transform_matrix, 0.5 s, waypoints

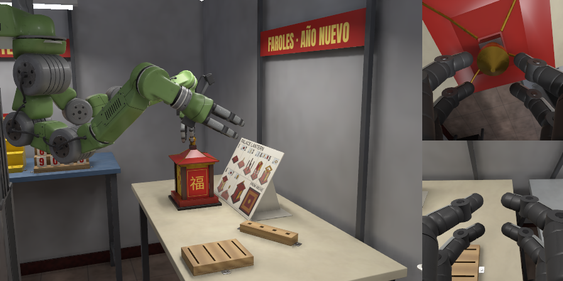R 547 -447 435, 87 0 -50, 0 -100 0, 18, tips 18 -17 147, 18 17 146, -18 17 146, -18 -17 147. L 640 279 294, 0 0 -100, -38 -93 0, 41, tips 19 29 147, 18 -28 147, -18 -28 146, -18 28 147. Base. Camera 136 -1402 576, 34 93 -17, 94 -34 -2
right matrix: 0.500 0.001 0.866 0.547 0.000 -1.000 0.001 -0.447 0.866 -0.001 -0.500 0.435; gripper: 0.018; thumb: 0.018 -0.017 0.147; index: 0.018 0.017 0.146; middle: -0.018 0.017 0.146; ring: -0.018 -0.017 0.147
left matrix: 0.926 -0.379 0.004 0.640 -0.379 -0.926 0.001 0.279 0.003 -0.002 -1.000 0.294; gripper: 0.041; thumb: 0.019 0.029 0.147; index: 0.018 -0.028 0.147; middle: -0.018 -0.028 0.146; ring: -0.018 0.028 0.147
base: 0.000 0.000 0.000

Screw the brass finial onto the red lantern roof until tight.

right matrix: 0.500 0.002 0.866 0.547 0.001 -1.000 0.001 -0.447 0.866 0.001 -0.500 0.435
left matrix: 0.920 0.391 0.004 0.640 0.391 -0.920 0.002 0.265 0.004 0.000 -1.000 0.295; gripper: 0.028; thumb: 0.018 0.023 0.147; index: 0.018 -0.023 0.147; middle: -0.018 -0.023 0.146; ring: -0.018 0.022 0.147
